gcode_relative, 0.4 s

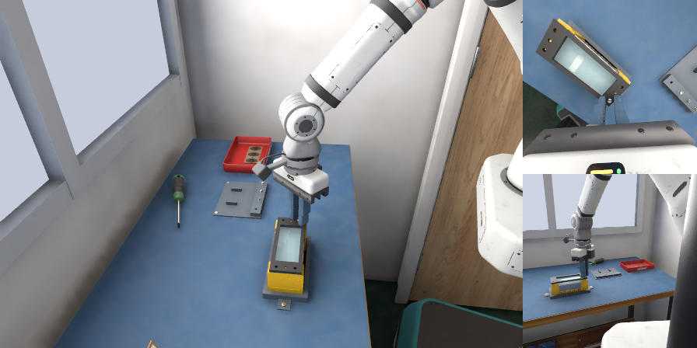R 517 281 882, -1 -1 -100, 89 -46 0, 14. Camera 318 852 1371, 38 -76 -54, -90 -43 -3

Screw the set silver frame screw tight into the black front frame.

G91 G1 X0.4 Y0.1 Z-0.1 A0.5 B0.3 C51.7 S14.5
